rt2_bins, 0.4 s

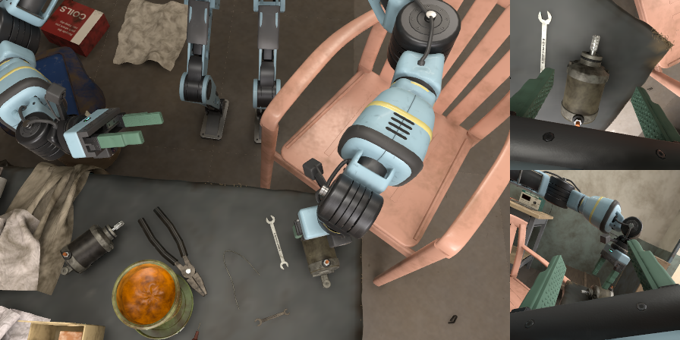R 546 -65 966, -4 97 26, 78 -13 61, 72. L 654 260 834, -12 -3 -99, -32 95 1, 90. Camera 863 156 1601, -37 -4 -93, -10 100 -1

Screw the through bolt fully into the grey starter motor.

0 128 128 128 128 128 128 87 111 128 143 128 129 128 47
